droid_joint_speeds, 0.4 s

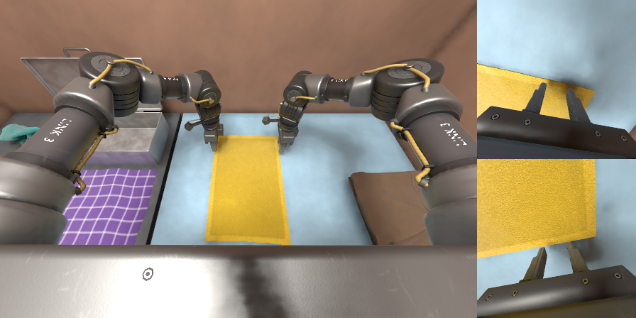R joints 87 17 -113 75 -66 4 -121, 583 -186 894, -1 0 -100, 100 -1 -1, 40. L joints 88 5 -118 68 -63 9 -116, 588 106 895, -1 0 -100, 100 -2 -1, 40. Torso joints 821. Base. Head 0 57. Camera 121 0 1503, 54 0 -84, 0 -100 0

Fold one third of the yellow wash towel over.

[-0.03, -0.27, -0.10, -0.63, 0.01, 0.26, -0.27, 0.64, -0.06, -0.32, -0.18, -0.76, 0.03, 0.37, -0.33, 0.64, 0.000, 0.000, 0.000, 0.000, 0.00, 0.00]
